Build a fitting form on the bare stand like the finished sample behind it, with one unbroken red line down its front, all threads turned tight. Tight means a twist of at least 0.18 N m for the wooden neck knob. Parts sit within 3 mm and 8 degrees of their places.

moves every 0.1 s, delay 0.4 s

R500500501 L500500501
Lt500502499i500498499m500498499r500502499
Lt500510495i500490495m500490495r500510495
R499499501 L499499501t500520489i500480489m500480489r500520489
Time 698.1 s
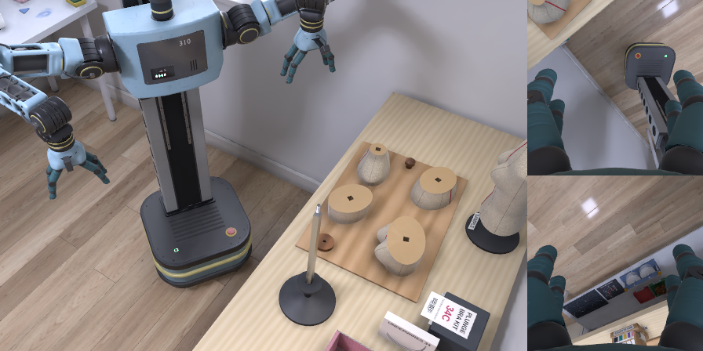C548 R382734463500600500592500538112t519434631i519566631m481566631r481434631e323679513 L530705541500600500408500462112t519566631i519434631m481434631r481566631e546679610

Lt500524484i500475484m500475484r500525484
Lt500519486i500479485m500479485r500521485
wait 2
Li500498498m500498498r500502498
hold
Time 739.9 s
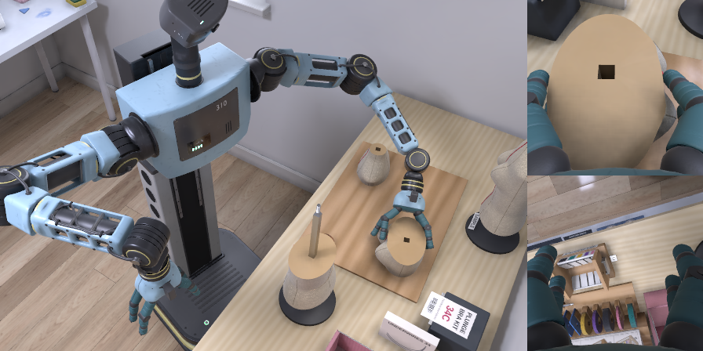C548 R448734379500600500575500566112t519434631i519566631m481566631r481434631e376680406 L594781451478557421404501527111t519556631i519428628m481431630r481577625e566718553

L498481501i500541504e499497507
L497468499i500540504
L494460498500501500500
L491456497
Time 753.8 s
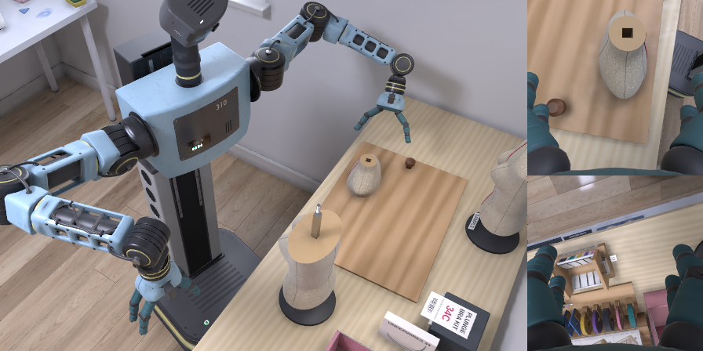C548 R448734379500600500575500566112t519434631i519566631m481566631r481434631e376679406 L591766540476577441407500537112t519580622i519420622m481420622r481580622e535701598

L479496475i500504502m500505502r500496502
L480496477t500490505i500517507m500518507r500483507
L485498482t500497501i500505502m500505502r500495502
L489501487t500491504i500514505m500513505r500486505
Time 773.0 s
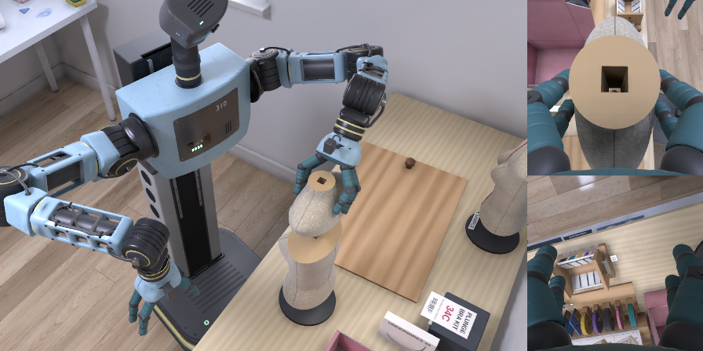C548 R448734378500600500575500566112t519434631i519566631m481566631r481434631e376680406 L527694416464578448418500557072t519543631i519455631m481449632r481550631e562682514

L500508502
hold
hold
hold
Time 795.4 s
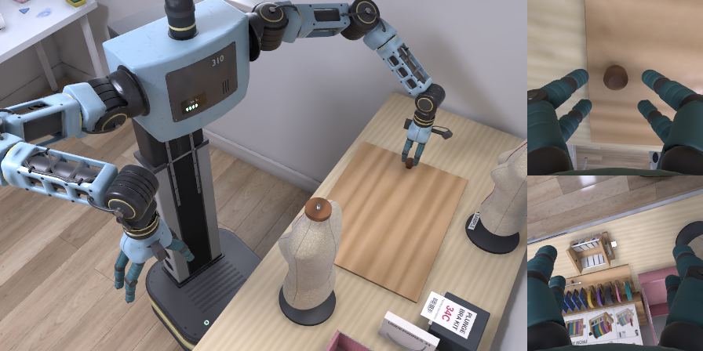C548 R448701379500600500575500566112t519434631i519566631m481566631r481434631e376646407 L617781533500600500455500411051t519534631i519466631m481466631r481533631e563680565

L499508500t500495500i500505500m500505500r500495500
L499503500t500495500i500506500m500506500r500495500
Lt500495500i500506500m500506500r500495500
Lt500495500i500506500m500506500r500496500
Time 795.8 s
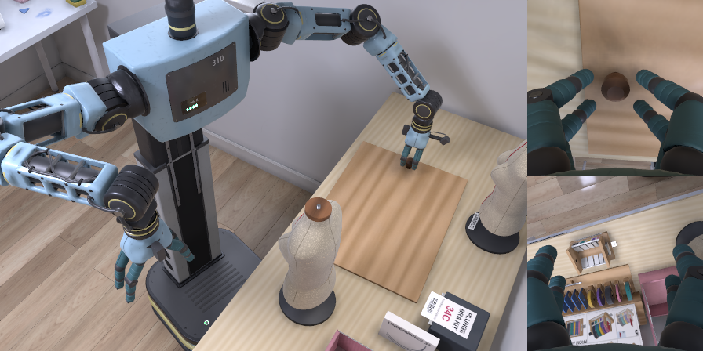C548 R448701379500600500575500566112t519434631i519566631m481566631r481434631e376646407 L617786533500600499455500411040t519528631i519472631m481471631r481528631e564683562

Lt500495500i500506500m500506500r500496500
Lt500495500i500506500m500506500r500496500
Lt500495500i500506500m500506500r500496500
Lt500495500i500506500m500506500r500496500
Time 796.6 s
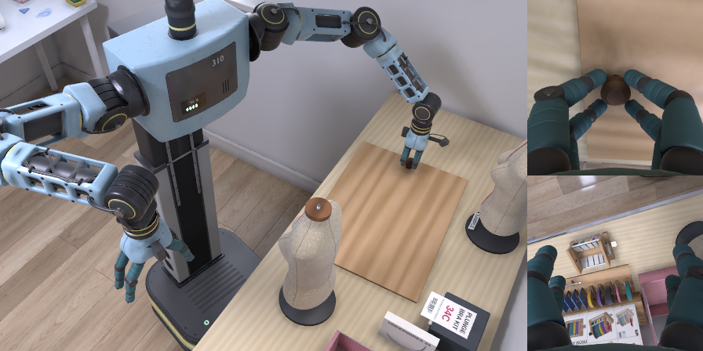C548 R448701379500600500575500566112t519434631i519566631m481566631r481434631e376646407 L617788533500600499455500411015t519516631i519484631m481484631r481518631e564684561

Lt500497499i500505498m500505498r500498499
Lt500490497i500511495m500514495r500491497
Lt500486494i500519491m500521490r500484492
L499498500t500489496i500515493m500515493r500486494
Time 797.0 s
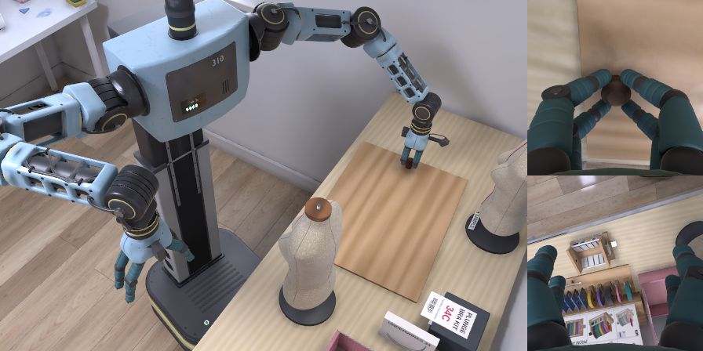C548 R448701379500600500575500566112t519434631i519566631m481566631r481434631e376646407 L617788533500600499455500411008t519514631i519489632m481488632r481515631e564684561

L499492500m500514493
L498484500t499495498
L495477496
L491473491500501500500
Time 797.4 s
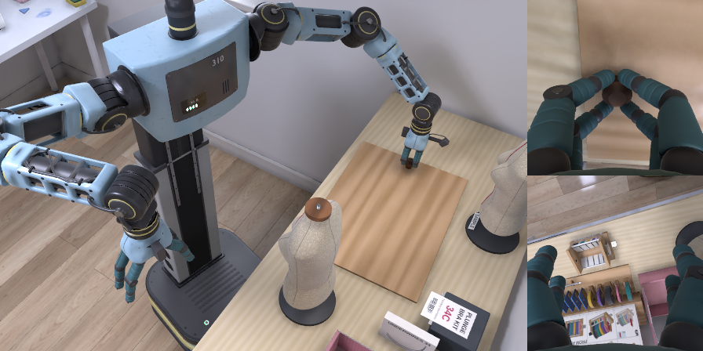C548 R448701379500600500575500566112t519434631i519566631m481566631r481434631e376646407 L617788533500600499455500411000t520508629i519494630m481491631r481514631e564684561

L484473483500502500500
L478474476
L477478474500502500500t499493496i500513493m500515492r500484493
L479481476500502501500t499492496i500515492m500517491r500482492
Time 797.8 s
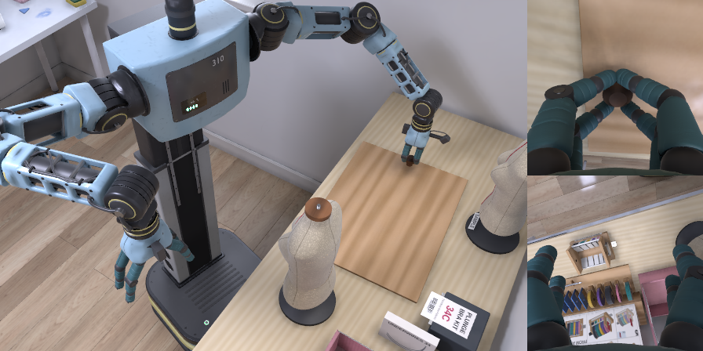C548 R448701379500600500575500566112t519434631i519566631m481566631r481434631e376646407 L617783533500600500455500411000t520507629i519494630m481491631r481514631e564682563

L483485481t499491496i500517491m500519490r500480491
L487489486t498493497i500514493m500516492r500483493
Lt498495498i500510495m500513494r500487494
hold
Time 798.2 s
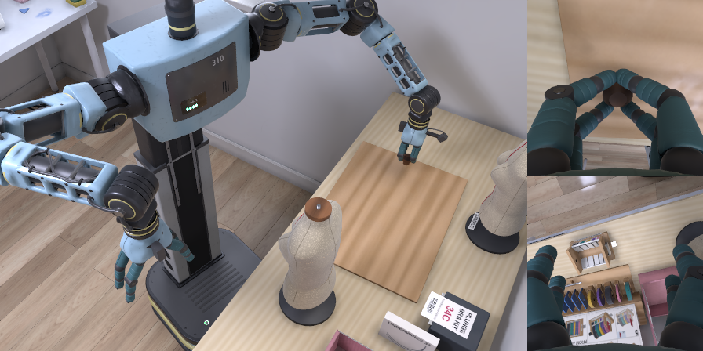C548 R448701379500600500575500566112t519434631i519566631m481566631r481434631e376646407 L611776526501600500453500412000t520507629i519494629m481492630r481514631e562678568

L498498499
hold
hold
hold
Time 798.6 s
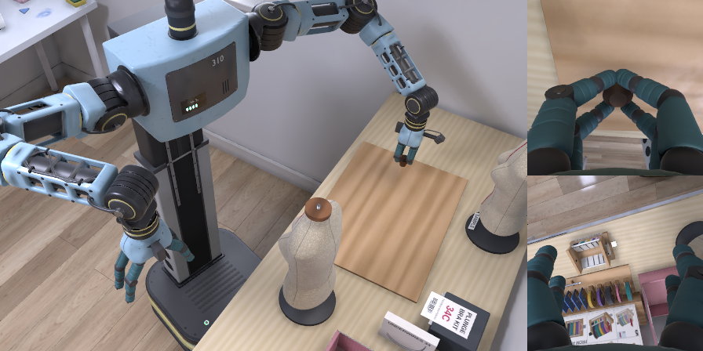C548 R448701379500600500575500566112t519434631i519566631m481566631r481434631e376646407 L607773521500600500452500412000t520507629i519495629m481492630r481514631e562677569

L494494494500501500500
L488489486
L479480476500502500500
L472473467
L467466461500502500500
L465462457500502500500t499493497i500512494m500515493r500484494e504493494
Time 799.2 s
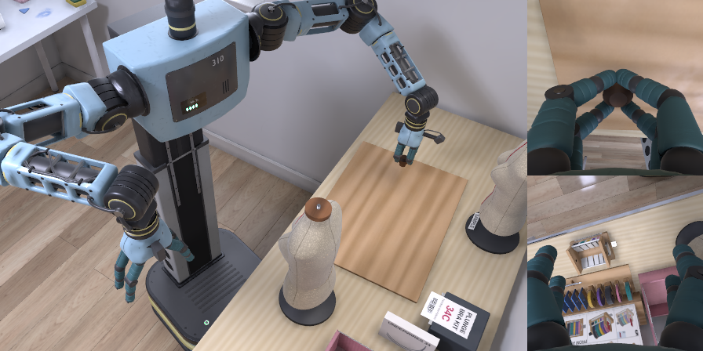C548 R448701379500600500575500566112t519434631i519566631m481566631r481434631e376646407 L607772521500600500452500412000t520507629i519494629m481492630r481514630e562677569

L464459455500502500500t499492496i500514492m500517491r500482492e505492491
L464457455500502500500t499491496i500516491m500519490r500480491e507491487
L465456455
L465456456500502501500
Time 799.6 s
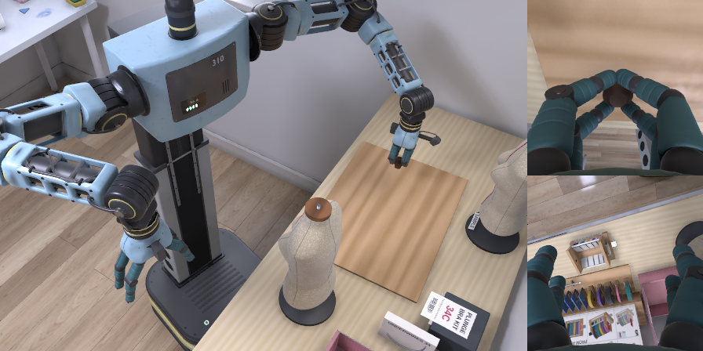C548 R448701379500600500575500566112t519434631i519566631m481566631r481434631e376646407 L599765512500600500450500413000t520507629i519494629m481492630r481514630e562675569

L466455456
L466454456
L467453456500501500500
L467453456
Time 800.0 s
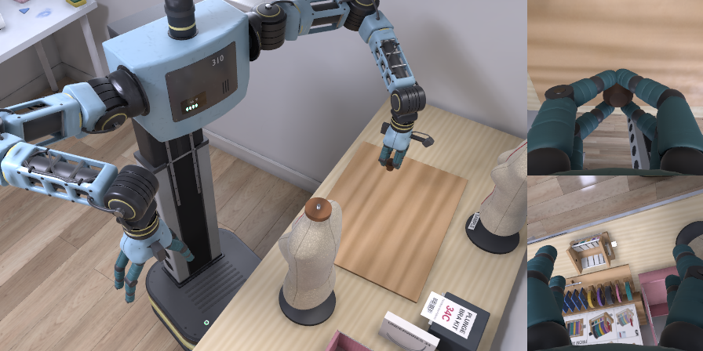C548 R448701379500600500575500566112t519434631i519566631m481566631r481434631e376646407 L588752497501600500449500414000t520507629i519495629m481492630r481514630e563673566

L467453456500501500500e509486460
Re501500499 L467453456e507483458
L467453456t498493497i500513493m500515492r500483493e505481456
L467454456t498495498i500510495m500513494r500486494e502480453
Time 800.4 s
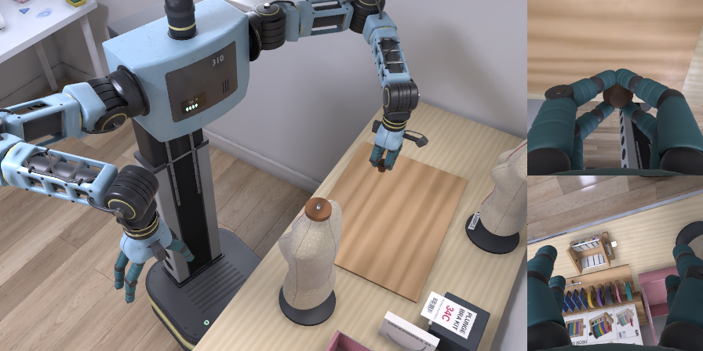C548 R448701379500600500575500566112t519434631i519566631m481566631r481434631e376646407 L578738483500600500448500415000t520507629i519495629m481492630r481514630e566670559

L467454456500501500500
L467455456
L466456455
L465457454
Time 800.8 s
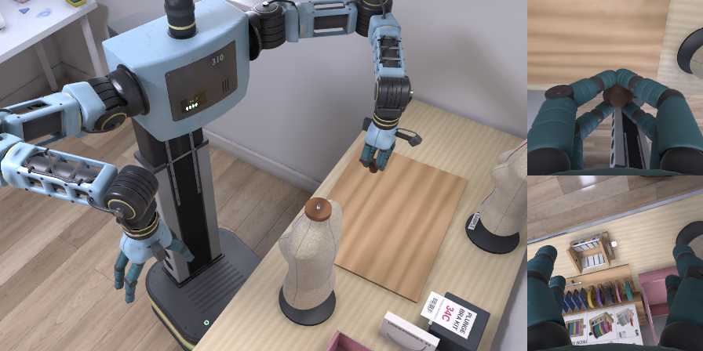C548 R448701379500600500575500566112t519434631i519566631m481566631r481434631e376646407 L568723469501600500447500415000t520507629i519495629m481492630r481514630e569666546

L464460453499501501500t499494497i500511495m500514493r500485494
L463461452t499493497i500513494m500516492r500483493
L461466451499502500500t499491496i500515492m500518491r500481492
L460470449499502500500t499491495i500516491m500519490r500480491e470482445
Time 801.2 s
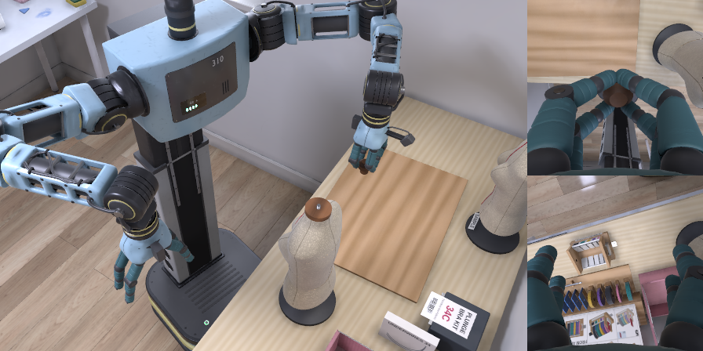C548 R448701378500600500575500566112t519434631i519566631m481566631r481434631e376647407 L558709455501600500446501416000t520507629i519495629m481492630r481514631e568659531

L459477450499502500500e466485446
L460482451499502500500e462488448
L463488457499502500500e463493454
L468492463499502500500e465496461
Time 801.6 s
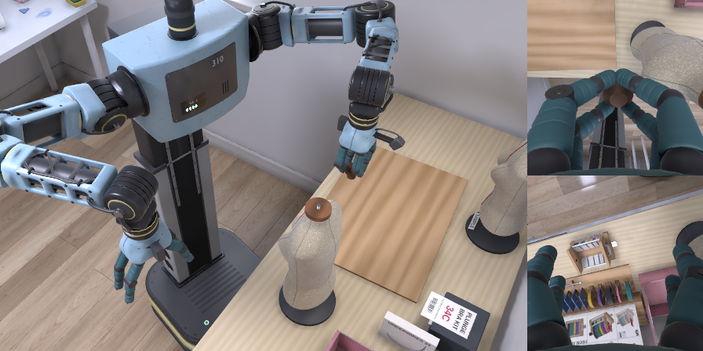C548 R448701378500600500575500566112t519434631i519566631m481566631r481434631e376647407 L547696439500600500445500416000t520507629i519495629m481492630r481514631e563654513

L476496473499502500500
L484498482
L491499490
hold
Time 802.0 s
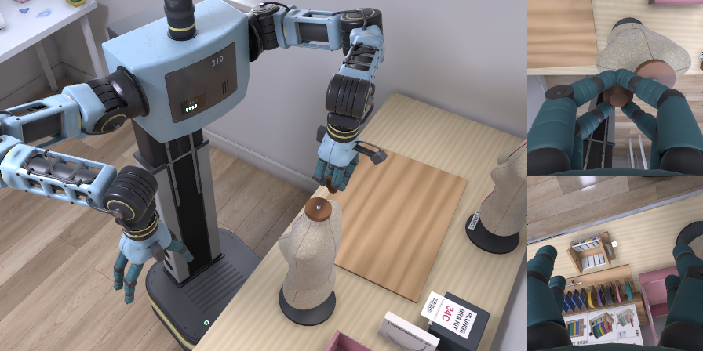C548 R447701378500600500575500566112t519434631i519566631m481566631r481434631e376646407 L534690423500600501443501418000t520507629i519495629m481492630r481514631e552649497

hold
hold
hold
L500503503
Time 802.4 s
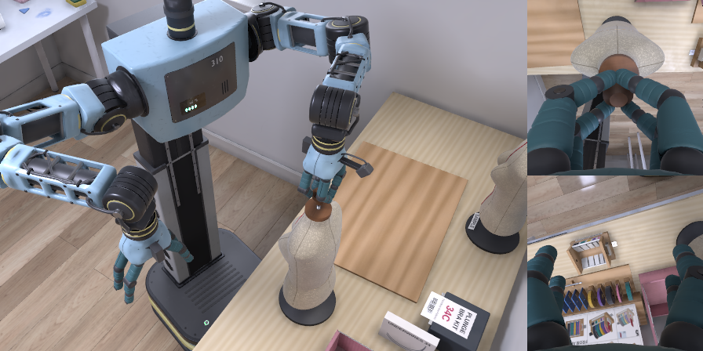C548 R447701378500600500575500566112t519434631i519566631m481566631r481434631e376646407 L527689416500600501442500419000t520507629i519495629m481492630r481514631e544649489

L500505504
L501507505
L501507504
L501507503
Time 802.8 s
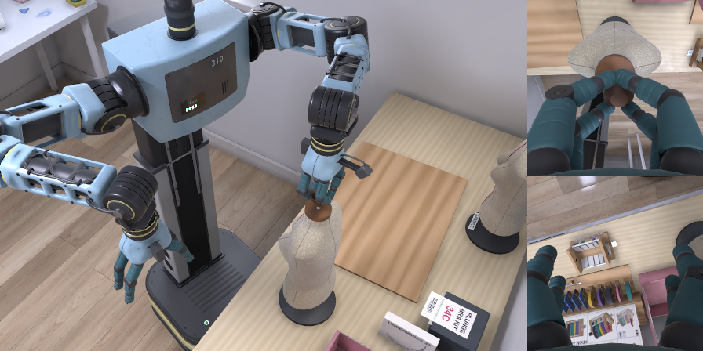C548 R448701378500600500575500566112t519434631i519566631m481566631r481434631e376646407 L527689415500600500442500419000t520506628i519495629m481493630r481514631e544649489

L500507502t498494497i500513493m500515492r500483492
Lt498495499i500511495m500513494r500485494
Lt498496499i500510495m500512494r500486495
Lt498495498i500512494m500514493r500484494
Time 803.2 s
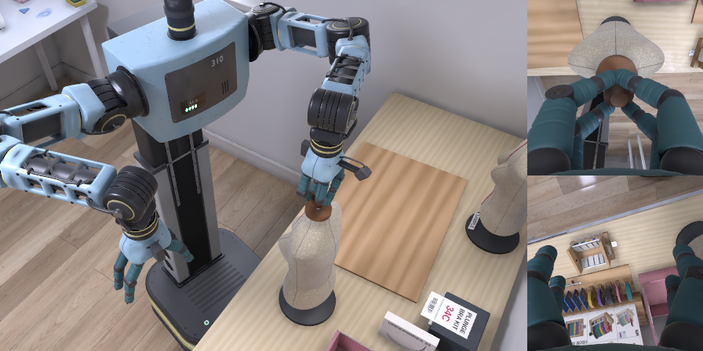C548 R448701378500600500575500566112t519434631i519566631m481566631r481434631e376646407 L527691416500600500442500419000t520506628i519495629m481493630r481514631e545650489

Lt498494497i500515492m500516491r500482492
Lt498492496i500516491m500518490r500480491
hold
L499502502500502500500t498491495i500519489m500521488r500477489
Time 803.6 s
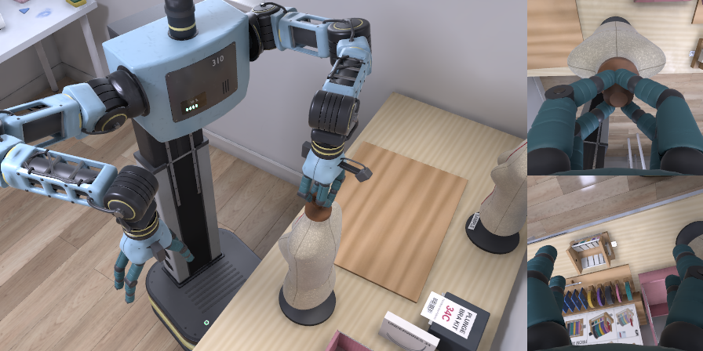C548 R448701378500600500575500566112t519434631i519566631m481566631r481434631e376646407 L528692416500600500442500418000t520506629i519494629m481493630r481514630e545650490

L499502502500510500500t499489494i500522486m500524486r500474487
L499502502500522500500i500523486m500524485r500474486
L499502501500541500500t499489494r500474486
L499502500500559500500e499504499
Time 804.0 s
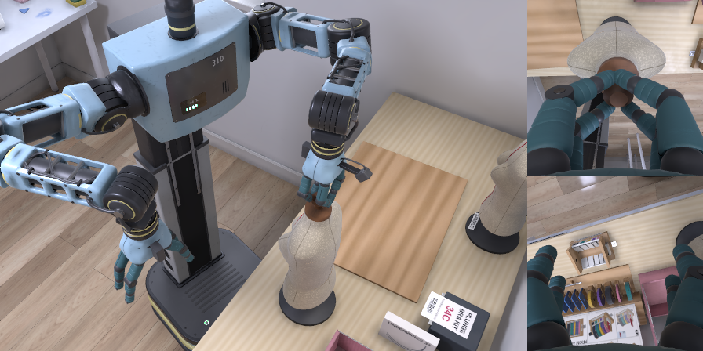C548 R448701378500600500575500566112t519434631i519566631m481566631r481434631e376647407 L528692416500600500442500418000t520505628i519494629m481493630r481514630e545651489

L499502500500572500500t498488494i500524485r500474486
L499502500500578500500
L498502500500580500500
L498501500500581500500m500522486e497504495
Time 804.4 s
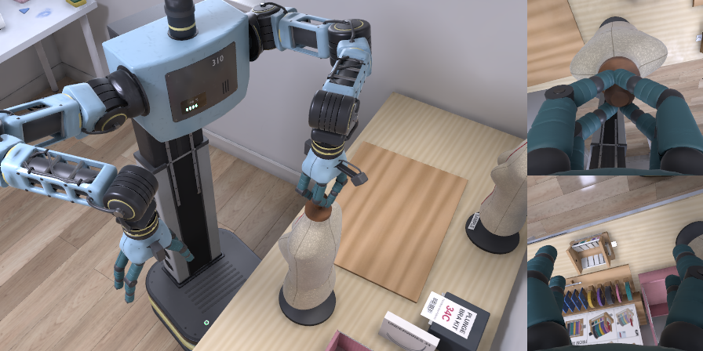C548 R448701379500600500575500566112t519434631i519566631m481566631r481434631e376646407 L528692416500600500428500431000t520505628i519494629m481496629r481513630e545651490

L498501500500581500500
L498501501500581500500
L497501501500581500500
L497501502501581500500e496502496
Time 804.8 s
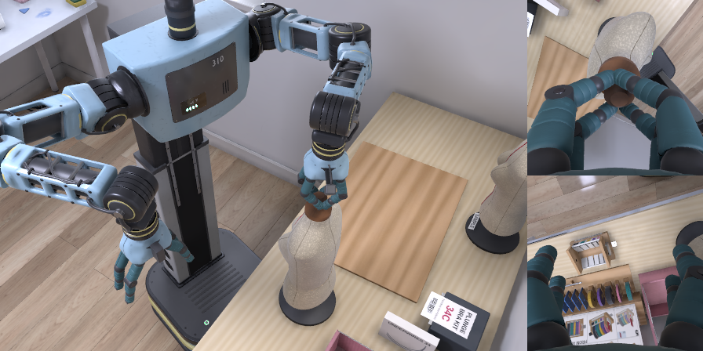C548 R448701378500600500575500566112t519434631i519566631m481566631r481434631e376647407 L528692415500600499401500513000t520504628i519494629m481496629r481512630e545653489

L497501503501581500500
L497501503500581500500
L498501503500581500500
L498501504500582500500e498503497
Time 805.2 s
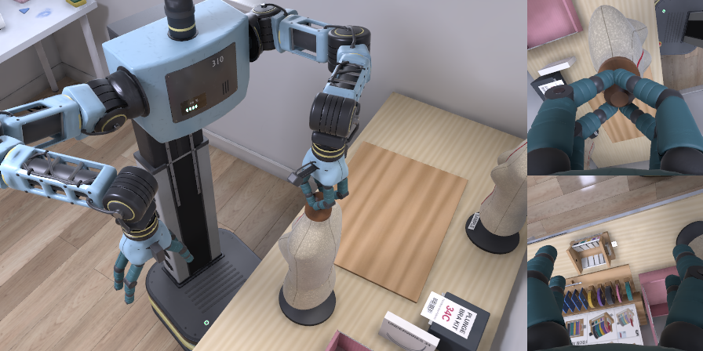C548 R448701378500600500575500566112t519434631i519566631m481566631r481434631e376647407 L528693414500600499446500584000t520504628i519494629m481496629r481512630e545654488

L498501504500582500500e498502498
L499501504500581500500e498502497
L500501505500581500500e499502498
L500501505500581500500e500503500
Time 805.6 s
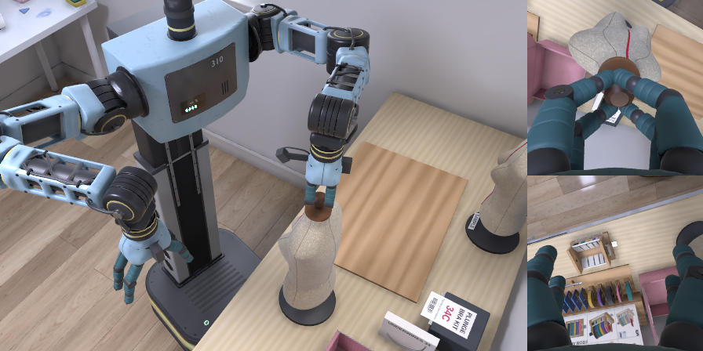C548 R447701378500600500575500566112t519434631i519566631m481566631r481434631e376647407 L527693414500600500519500598000t520504628i519494629m481496629r481512630e544655488

L501501504499581500500e501503500
L501501504499581500500e501505499
L502501504499581500500e501503499
L502501503500581500500e500503500
